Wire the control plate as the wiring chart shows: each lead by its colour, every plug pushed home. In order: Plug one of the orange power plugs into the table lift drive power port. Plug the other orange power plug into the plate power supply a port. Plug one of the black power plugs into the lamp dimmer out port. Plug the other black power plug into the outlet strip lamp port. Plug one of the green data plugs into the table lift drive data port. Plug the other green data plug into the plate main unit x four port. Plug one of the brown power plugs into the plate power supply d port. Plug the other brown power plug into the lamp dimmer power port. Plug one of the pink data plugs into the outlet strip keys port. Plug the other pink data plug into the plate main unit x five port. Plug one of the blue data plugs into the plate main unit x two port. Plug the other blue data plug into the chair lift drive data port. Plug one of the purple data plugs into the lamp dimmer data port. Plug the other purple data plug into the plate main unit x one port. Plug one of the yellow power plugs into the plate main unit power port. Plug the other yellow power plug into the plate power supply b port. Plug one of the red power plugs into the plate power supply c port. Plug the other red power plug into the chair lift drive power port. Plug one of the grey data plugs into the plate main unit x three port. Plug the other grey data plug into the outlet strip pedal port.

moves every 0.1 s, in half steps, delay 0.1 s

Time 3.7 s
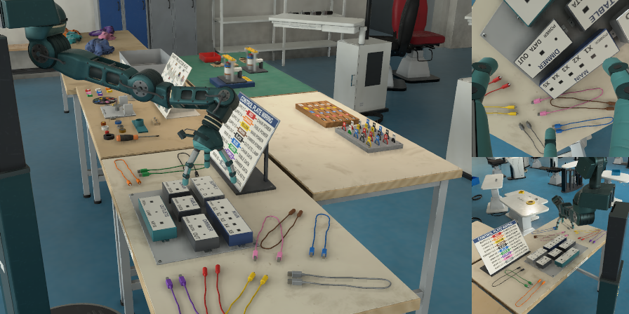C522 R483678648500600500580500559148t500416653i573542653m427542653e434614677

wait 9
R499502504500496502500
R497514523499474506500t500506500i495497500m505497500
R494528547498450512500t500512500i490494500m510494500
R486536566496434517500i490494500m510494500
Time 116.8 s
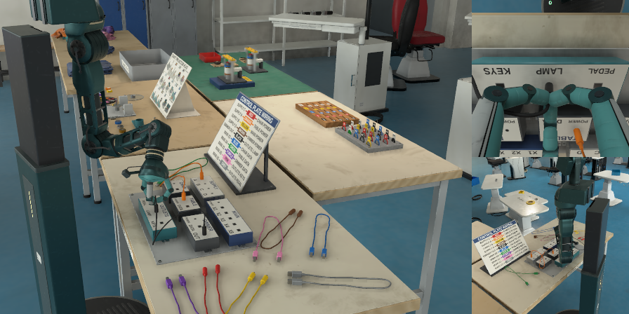C522 R437714670499600500518501598001t500491637i505503636m491505637e382676712

R495528505
hold
hold
R496514502501500504500t500516488i481489483m521488482
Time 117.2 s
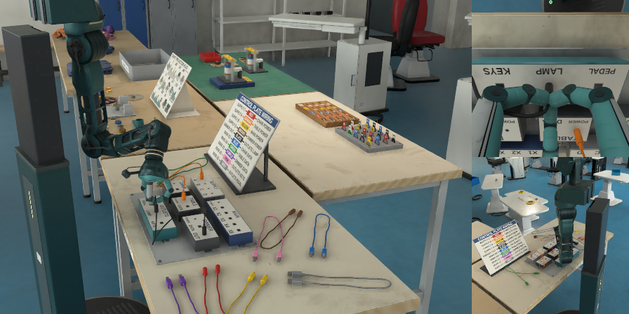C522 R437714670499600499518501598001t500491636i505503635m490506636e382676712

R498502500500500500500t500510492i488493489m514492488
R500500500500500500500t500497497i502501497m501499496
R500500500t500488500i512507501m492505500
R500496500t500487500i515508501m490506500
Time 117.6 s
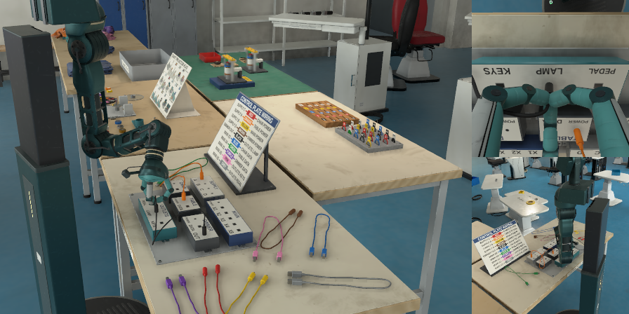C522 R437714670499600499518501598002t500490635i506503634m491505635e382676712

R500488500t500489502m489506502
R500470500t500496500i506504501m495503501
R500448500
R500432500
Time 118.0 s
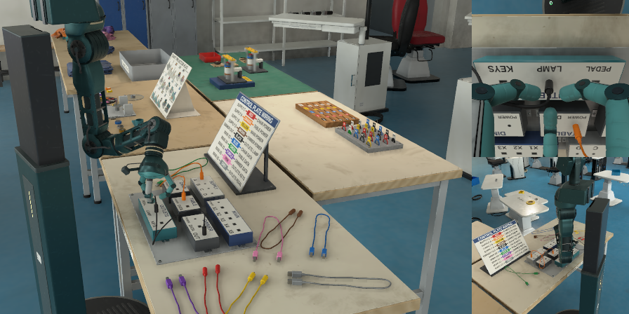C522 R437710670499600499518501598028t500477636i519511636m481511636e383676712

R503428506500498500500t500501500
R515444536501484494500
R527466571502470488500
R535482600504458485500
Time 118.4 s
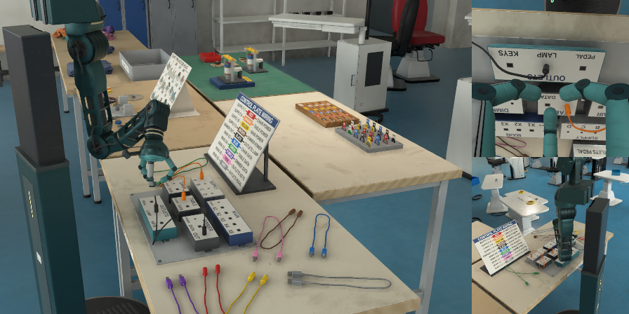C522 R439697675503600499511500599028t500478636i519511636m481511636e388676710

R539488618506454485500
R540494628510454485500
R539498630513456488500
R534504629515460492500
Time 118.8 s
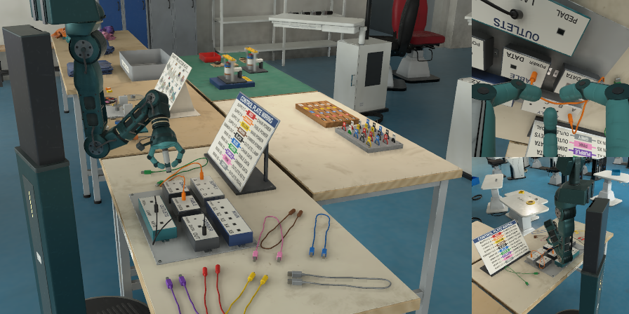C522 R447694700512599506479497598028t500478636i519511636m481511636e383676712

R531508631515462494500
R527514634516466496500
R521520634514470500500
R515524633513474506500
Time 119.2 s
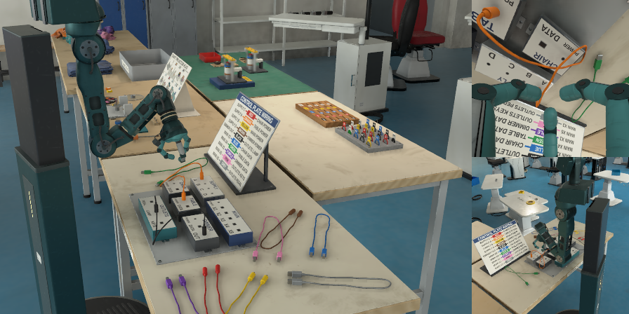C522 R452696728512598518454489588028t500478636i519511636m481511636e386676714

R511528634511476509500
R507530634511478511500
R501532635510480515500
R495530634508482517500
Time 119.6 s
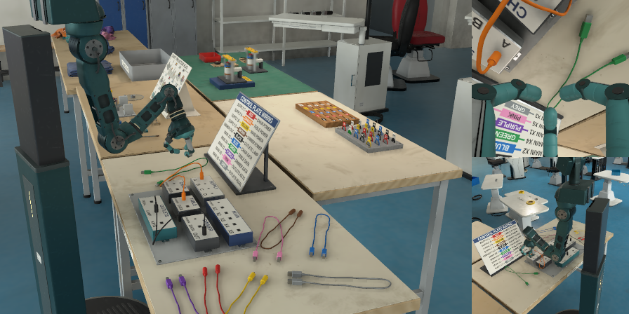C522 R454702756501597526441480578028t500478636i519511636m481511636e394675720

R491528634506484519500
R485524635504488520500
R479520634501490522500
R474514630499490522500
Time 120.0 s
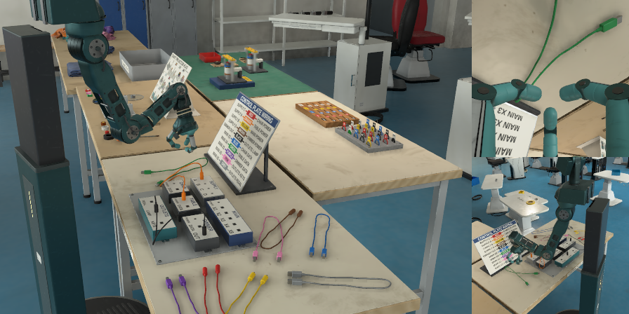C522 R450707784485595528436469571028t500478636i519511636m481511636e404671733

R471508625499492522500
R471504608500496518500
R473500586500498514500
R484500548
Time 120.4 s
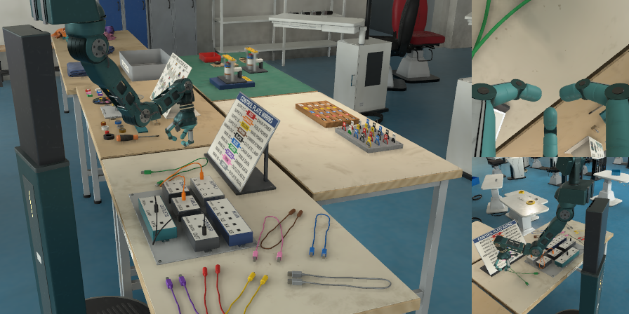C522 R444709808470592525438461568028t500478636i519511636m481511636e411661751

hold
R500500500502500502500
hold
R500500500500500500500
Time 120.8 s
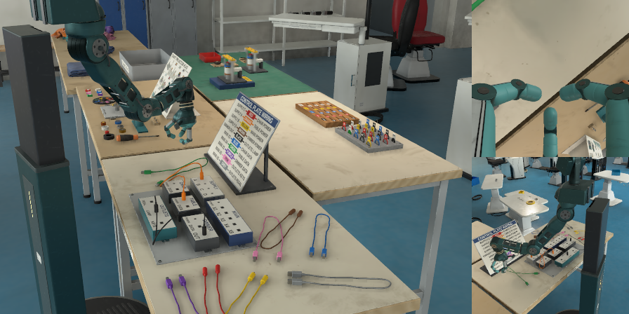C522 R442709812467591525439459568028t500478636i519511636m481511636e412658756

hold
hold
hold
R500490498e500490500
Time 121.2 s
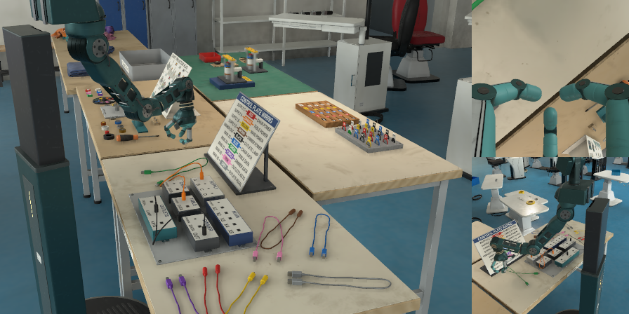C522 R442709812468591525439460568028t500478636i519511636m481511636e412658756

R502474498e500474500
R502458500e500460500
R500448500e502454502
R498446500e500454502
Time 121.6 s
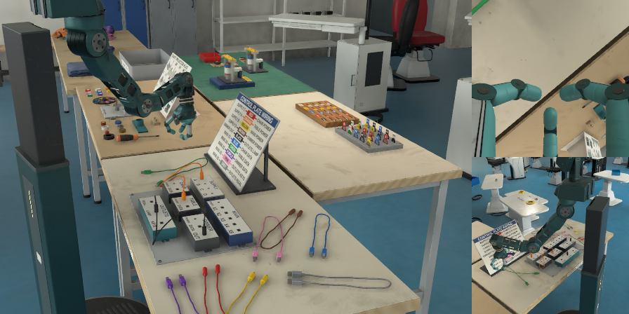C522 R442702812468591525439460568028t500478636i519511636m481511636e413653756

R500452500e500456500
R500458500e500456500
R500466500e500456500
R500482500e500470500
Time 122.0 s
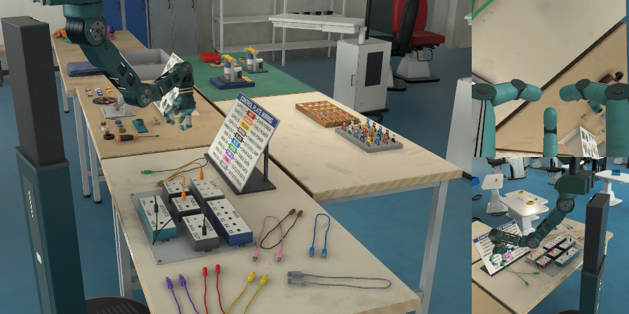C522 R442692812468591525439460568028t500478636i519511636m481511636e413644756

hold
hold
hold
hold
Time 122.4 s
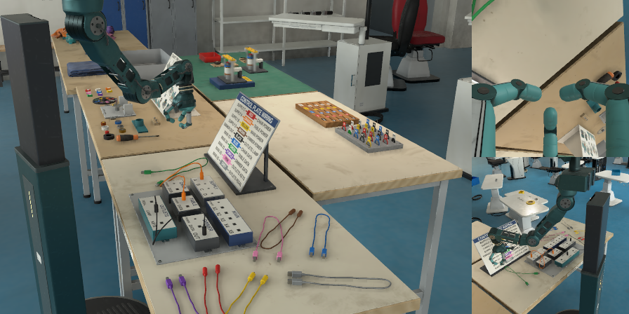C522 R442691812468591525439460568028t500478636i519511636m481511636e412640756

R490516487496500502500
R480532472491500507500
R470548457487500512500
R465556450485500512500
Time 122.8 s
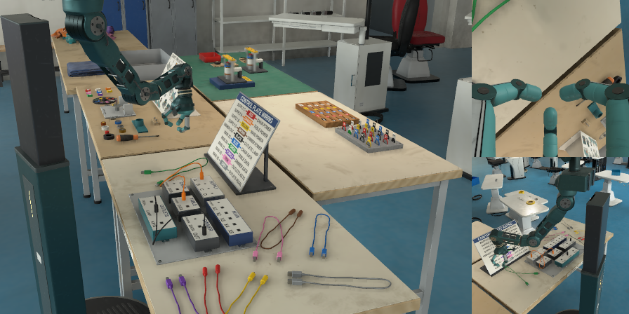C522 R439696808465591521440460570028t500478636i519511636m481511636e412641755

R456568437482500514500
R451570430480500515500
R446570424478500517500
R444566424478500517500
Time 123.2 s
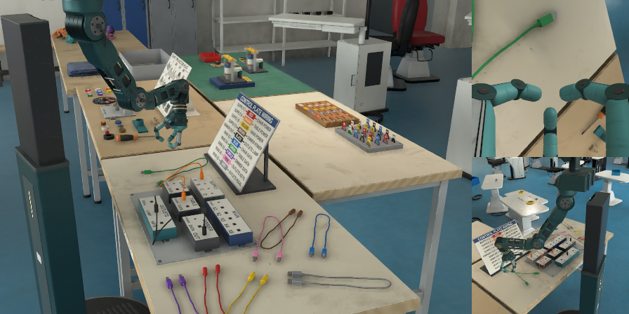C522 R430710794455589509444464575028t500478636i519511636m481511636e408645749

R447558430480502515500
R454550437481502512500
R461540448483502510500
R469532462487504508500
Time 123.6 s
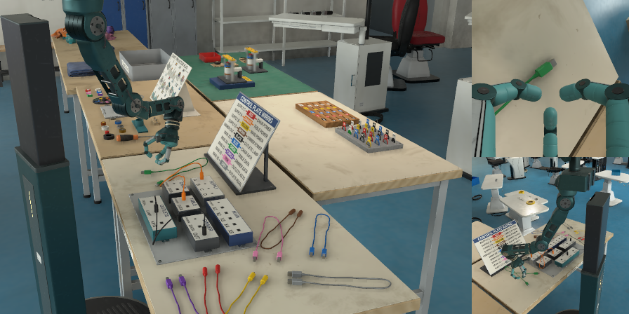C522 R419721780446584497448469580028t500478636i519511636m481511636e404649744

R483518480
R495506493
hold
R500500500
R500502500
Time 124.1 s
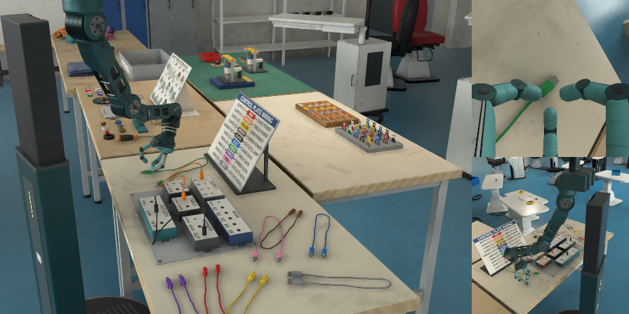C522 R416725776444583495450472582028t500478636i519511636m481511636e403650742

R500516500
R500528500
R502528502
R502522502
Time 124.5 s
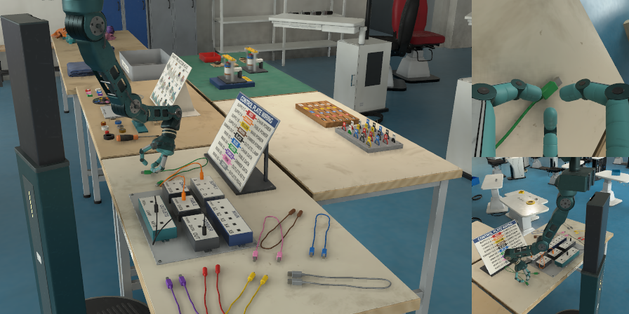C522 R416728776444583495450472582028t500478636i519511636m481511636e404649743

R500518500
R500516500t500502500i498499500m502499500
R500510500t500505500i496498500m504498500
R500510500m504498500
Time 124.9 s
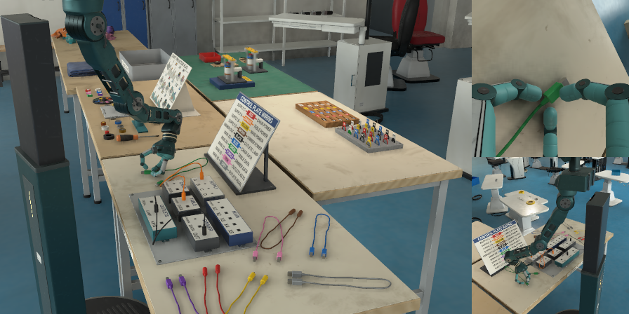C522 R416731776444583495450472582027t500479636i519511636m481511636e406648746

Ri496498500m504498500
Rt500503501i496498501m504498501
Rt500503501i496498501
Rt500504500i496498500m504498500
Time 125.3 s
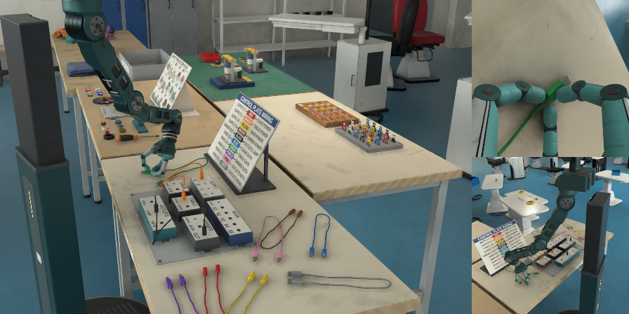C522 R416732776445583495450472582017t500484636i515508636m485509636e406648746

Rt500504500i499500500m504498500
Rt500499500m504498500
Rt500499500m504498500
Rm504498500
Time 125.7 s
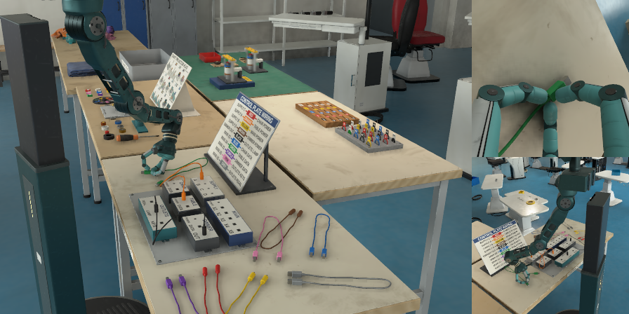C522 R416732776444583495450472582012t500487637i514508636m489506636e406648746

Rt500501499i498499499m501499499
Rt500504498i495497497m504498497
hold
Ri496498498
hold
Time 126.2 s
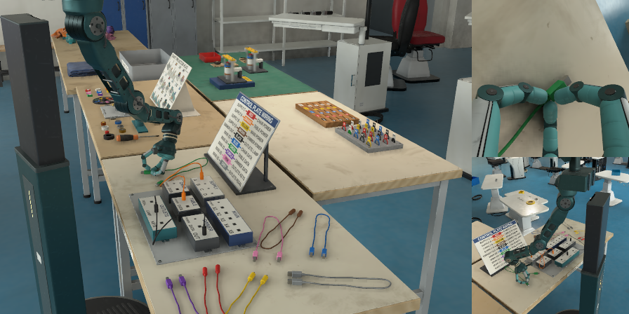C522 R416732776444583495450472582009t500487636i512507634m491505636e406648746

hold
R496508497
R496510497i499499500
R496512497
R496514497
Ri497499500
hold
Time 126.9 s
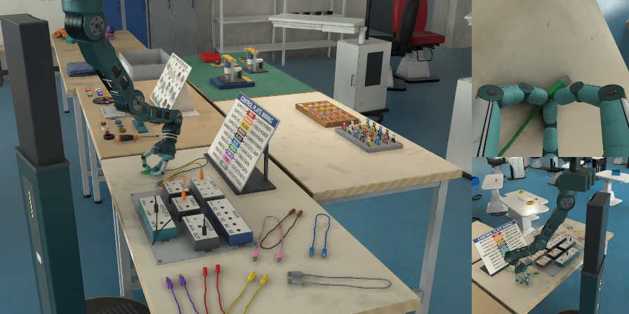C522 R416732776445583495450472582009t500487636i513507634m491505636e406647747

hold
R496512497
R496506497
R496498497
R496484497
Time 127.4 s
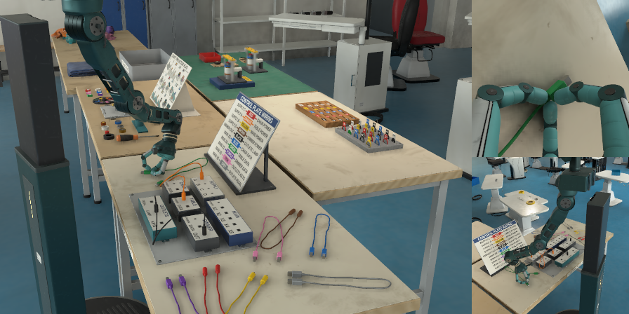C522 R416732776445583495450472582009t500487636i513507634m491505636e406648746

R498470498t500502499
R500460498t500503499i498499499m504498497
R498460498i497498499m505497497
R500474500t500504498i497498498m506497496
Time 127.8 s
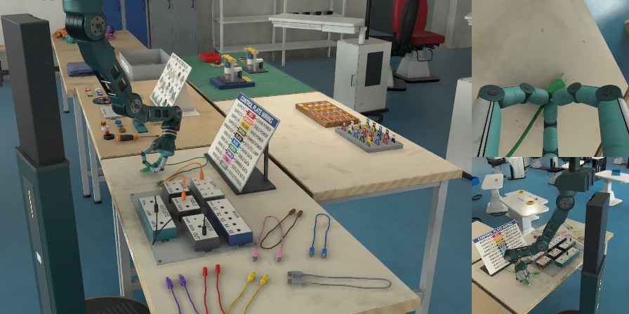C522 R416727776444583495450472582006t500488636i510506634m491505636e404650743

Rt500505497i496498498
Rm507496495
hold
Rt500504498i500500501m506497496
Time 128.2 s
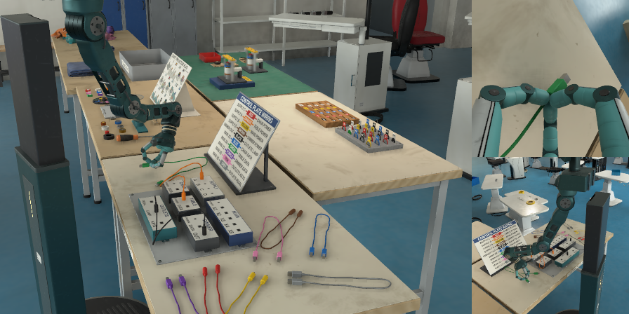C522 R416724776444583495450472582003t500489636i507504632m491505636e403650742

Rt500505497i499499500m507496495
hold
R502498498i498499499
R521490489503494496500t500505497m508495495
